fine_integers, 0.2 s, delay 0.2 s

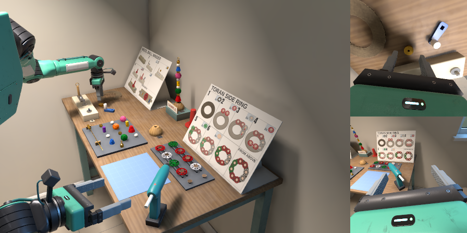R 493 -143 265, 68 71 -19, 73 -67 12, 110. L 111 863 65, 0 1 -100, 11 -99 -1, 55. Base. Camera 693 -655 742, -8 88 -46, 100 9 0
49350,-14320,26510,-19089,-9646,-16682,11000,11063,86342,6475,-31276,-1784,-67,5484,0,0,0

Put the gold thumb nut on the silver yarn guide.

49364,-14303,26507,-19075,-9640,-16694,11000,10679,86278,3458,-31379,-1652,-81,5484,1,0,2
